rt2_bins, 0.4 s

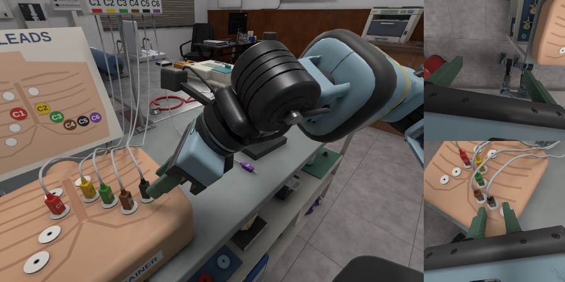R 458 -98 118, 43 53 -73, 77 -64 -1, 30. L 410 336 287, 0 0 -100, 0 -100 0, 110. Base. Head -32 33. Camera 231 -48 336, 70 -45 -55, -54 -84 0

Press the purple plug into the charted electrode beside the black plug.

0 127 79 140 71 182 93 186 128 128 128 128 128 128 0 128 128 128 128 128
